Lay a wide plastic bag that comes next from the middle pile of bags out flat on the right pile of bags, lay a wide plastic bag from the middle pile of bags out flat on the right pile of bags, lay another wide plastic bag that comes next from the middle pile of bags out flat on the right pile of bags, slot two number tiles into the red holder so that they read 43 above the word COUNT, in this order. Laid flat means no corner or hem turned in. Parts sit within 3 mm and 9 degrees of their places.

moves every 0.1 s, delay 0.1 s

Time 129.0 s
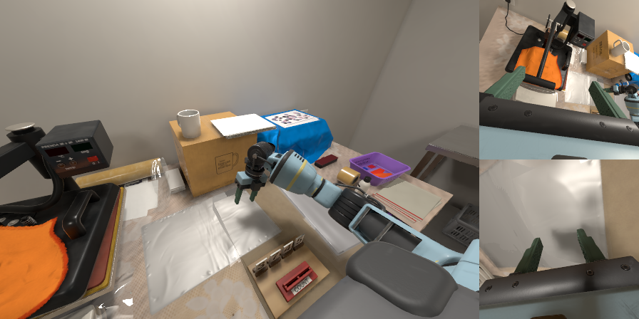C533 R499622362477596487585527546060e569585321 L377497240479564574587477544110e378518149 E471534

R486519499501495500500
R492520498501498500500
R496517498
R498511499
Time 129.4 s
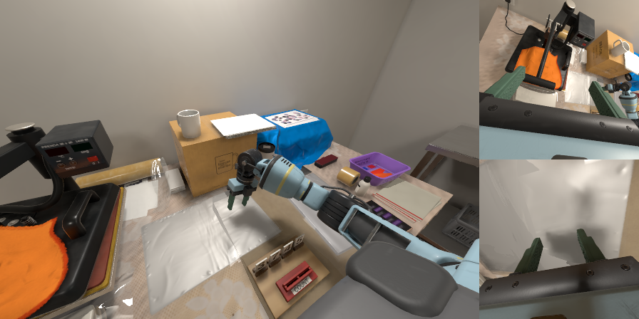C533 R494630362478597486582526550060e565587320 L377497240479564574587477544110e377518149 E471534

R499505500
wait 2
R500500500
R500502500
R500505500
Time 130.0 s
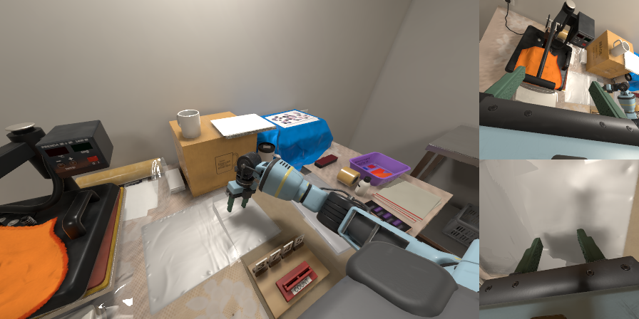C533 R494631362477597487583526550060e565587320 L377497240479564574587477544110e377518149 E471534

R500506499
R500506499
R500500500
hold
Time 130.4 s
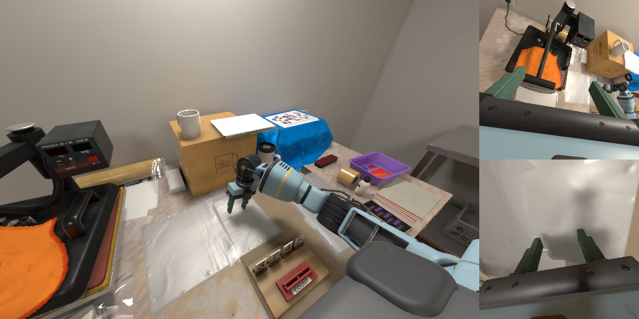C533 R494633362478597487583526550060e564588320 L377497240479564574587477544110e377519149 E471534

hold
hold
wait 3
R501500500
R505500503
